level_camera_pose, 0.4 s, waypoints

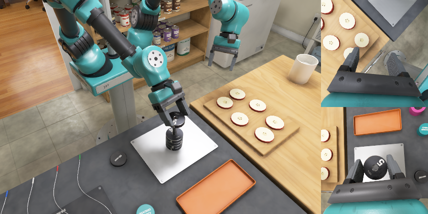R 50 529 486, 43 74 -51, -76 0 -64, 59. L 234 515 744, -21 84 -51, -93 0 38, 72. Camera 676, 0 71 71, 100 0 0
R512632371543574449424500436059 L558629436479584449407500538072

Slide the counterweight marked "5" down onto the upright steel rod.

R512635371543574449424500436047
